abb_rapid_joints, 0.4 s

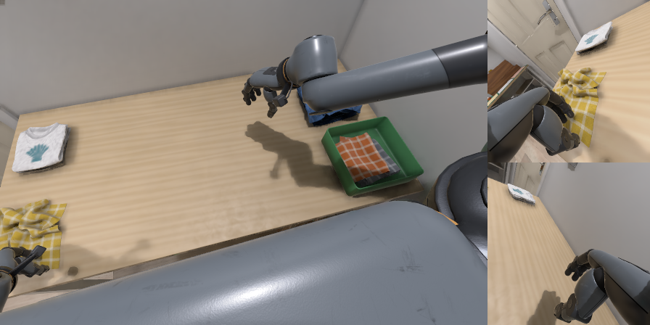R joints 76 87 -101 133 39 -33 59, 504 -172 194, 1 0 -100, 86 51 1, 55, tips 17 11 123, 27 82 125, 6 82 125, -16 83 121. L joints 43 109 -122 123 -20 -44 155, 282 490 36, 0 1 -100, -68 -74 0, 30, tips 17 -24 124, 26 -70 125, 6 -70 124, -15 -70 121. Torso joints 712. Base. Camera 111 -18 667, 44 -12 -89, -26 -96 0
T_ROB_R: MoveAbsJ [75.5,87.4,-101.4,133.0,39.4,-32.9,59.2], vmax, fine, tool0;
T_ROB_R: g_MoveTo 54.9;
T_ROB_R: Set_thumb [16.8,10.9,123.5];
T_ROB_R: Set_index [26.8,82.2,125.0];
T_ROB_R: Set_middle [5.6,82.4,124.9];
T_ROB_R: Set_ring [-15.8,82.8,121.0];
T_ROB_L: MoveAbsJ [43.3,109.2,-122.4,123.4,-19.6,-44.5,154.6], vmax, fine, tool0;
T_ROB_L: g_MoveTo 29.9;
T_ROB_L: Set_thumb [16.6,-23.7,123.7];
T_ROB_L: Set_index [25.6,-70.1,124.9];
T_ROB_L: Set_middle [5.6,-70.0,124.2];
T_ROB_L: Set_ring [-14.6,-70.0,120.8];
Set_torso [711.9];
Set_base [0.0,0.0,0.0];

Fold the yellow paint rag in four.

T_ROB_R: MoveAbsJ [75.4,87.6,-101.3,133.0,39.5,-32.9,59.1], vmax, fine, tool0;
T_ROB_R: g_MoveTo 55.3;
T_ROB_R: Set_thumb [16.9,10.6,123.5];
T_ROB_R: Set_index [27.3,82.3,125.0];
T_ROB_R: Set_middle [5.6,82.5,124.9];
T_ROB_R: Set_ring [-16.1,83.0,121.1];
T_ROB_L: MoveAbsJ [43.9,108.1,-121.6,123.5,-18.1,-44.9,152.6], vmax, fine, tool0;
T_ROB_L: Set_thumb [16.6,-23.8,123.7];
T_ROB_L: Set_index [25.3,-70.2,124.9];
T_ROB_L: Set_middle [5.6,-70.1,124.1];
T_ROB_L: Set_ring [-14.2,-70.1,120.8];
Set_base [0.0,0.0,1.5];
